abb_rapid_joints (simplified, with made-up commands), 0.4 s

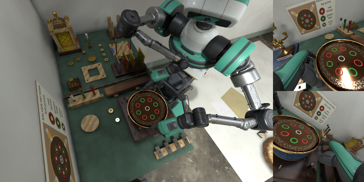R joints 115 9 -109 133 67 -111 156, 346 -16 106, 20 -5 -98, 82 -53 20, 0, tips 33 78 95, 28 110 122, 5 40 64, -10 37 58, -22 37 54. L joints 51 64 -41 121 71 -60 37, 493 150 120, -11 -35 -93, -96 29 0, 56, tips 8 -1 124, 11 -101 124, 6 -44 66, -10 -42 59, -21 -41 53. Torso joints 199. Base. Camera 755 188 805, -40 -31 -86, -71 70 8
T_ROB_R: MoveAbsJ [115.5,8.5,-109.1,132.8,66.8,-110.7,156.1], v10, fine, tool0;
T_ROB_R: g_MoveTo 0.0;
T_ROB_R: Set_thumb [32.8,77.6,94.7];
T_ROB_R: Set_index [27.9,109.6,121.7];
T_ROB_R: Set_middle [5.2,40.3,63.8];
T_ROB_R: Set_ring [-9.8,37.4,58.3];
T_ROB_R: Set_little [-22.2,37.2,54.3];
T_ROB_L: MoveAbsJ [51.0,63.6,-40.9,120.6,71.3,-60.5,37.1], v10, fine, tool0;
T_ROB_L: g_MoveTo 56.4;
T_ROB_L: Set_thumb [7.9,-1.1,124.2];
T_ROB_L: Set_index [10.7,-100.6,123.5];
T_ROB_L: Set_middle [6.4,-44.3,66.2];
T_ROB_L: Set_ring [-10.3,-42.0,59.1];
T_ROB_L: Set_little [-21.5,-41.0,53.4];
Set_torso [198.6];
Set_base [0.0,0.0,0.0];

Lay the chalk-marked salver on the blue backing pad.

T_ROB_R: MoveAbsJ [115.8,7.5,-109.3,133.9,66.3,-110.4,156.3], v20, fine, tool0;
T_ROB_R: g_MoveTo 0.5;
T_ROB_R: Set_index [43.9,110.0,119.7];
T_ROB_R: Set_middle [5.2,40.0,63.4];
T_ROB_R: Set_ring [-9.9,37.5,58.2];
T_ROB_R: Set_little [-22.0,37.6,54.7];
T_ROB_L: MoveAbsJ [49.6,64.8,-41.0,123.5,71.1,-59.4,38.1], v40, fine, tool0;
T_ROB_L: g_MoveTo 57.8;
T_ROB_L: Set_thumb [14.8,3.4,124.2];
T_ROB_L: Set_index [14.6,-96.7,125.6];
T_ROB_L: Set_middle [6.4,-43.8,73.2];
T_ROB_L: Set_ring [-10.2,-40.0,65.2];
T_ROB_L: Set_little [-20.3,-38.6,56.9];
Set_base [0.1,-0.1,0.0];
